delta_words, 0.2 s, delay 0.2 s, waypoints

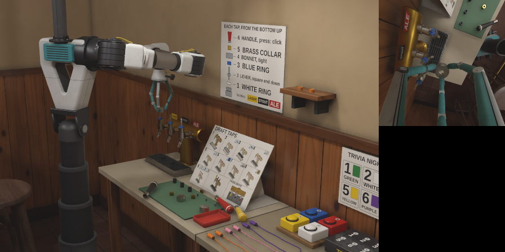R -147 563 2497, 0 100 -1, -93 -1 -37, 33, tips 0 -23 199, 21 12 199, -19 11 200. Base. Camera 882, 0 25 97, 100 0 0

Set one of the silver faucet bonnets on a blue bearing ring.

R left 10 down 10 away 110 ccw 18 close 14t500506498i490495497m510495497 B500500500
